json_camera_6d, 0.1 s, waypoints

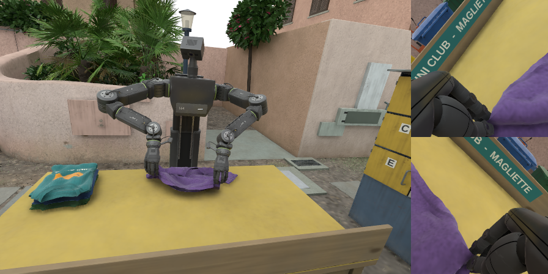R -228 165 911, -6 96 27, 16 28 -95, 0, tips 12 33 104, 19 43 106, 2 41 105, -11 38 102, -23 40 92. L 48 196 882, -8 96 27, 18 -25 95, 0, tips 13 -30 105, 19 -41 105, 7 -42 106, -11 -38 102, -23 -40 92. Base. Camera 1329, 7 -94 -32
{"right": {"position": [-0.228, 0.165, 0.911], "rotation": [0.986, 0.016, 0.168, 0.157, 0.277, -0.948], "gripper": 0.000, "thumb": [0.012, 0.033, 0.104], "index": [0.019, 0.043, 0.106], "middle": [0.002, 0.041, 0.105], "ring": [-0.011, 0.038, 0.102], "little": [-0.023, 0.040, 0.092]}, "left": {"position": [0.048, 0.196, 0.882], "rotation": [-0.981, -0.127, 0.149, 0.177, -0.250, 0.952], "gripper": 0.000, "thumb": [0.013, -0.030, 0.105], "index": [0.019, -0.041, 0.105], "middle": [0.007, -0.042, 0.106], "ring": [-0.011, -0.038, 0.102], "little": [-0.023, -0.040, 0.092]}, "base": [0.000, 0.000, 0.000]}

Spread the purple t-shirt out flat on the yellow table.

{"right": {"position": [-0.226, 0.150, 0.904], "rotation": [0.983, 0.012, 0.185, 0.175, 0.265, -0.948], "gripper": 0.000, "thumb": [0.018, 0.068, 0.083], "index": [0.015, 0.021, 0.094], "middle": [0.004, 0.032, 0.100], "ring": [-0.011, 0.038, 0.102], "little": [-0.023, 0.040, 0.092]}, "left": {"position": [0.057, 0.180, 0.882], "rotation": [-0.982, -0.126, 0.142, 0.170, -0.247, 0.954], "gripper": 0.001, "thumb": [0.017, -0.062, 0.089], "index": [0.015, -0.023, 0.097], "middle": [0.004, -0.033, 0.101], "ring": [-0.011, -0.039, 0.102], "little": [-0.023, -0.039, 0.092]}, "base": [0.000, 0.000, 0.000]}
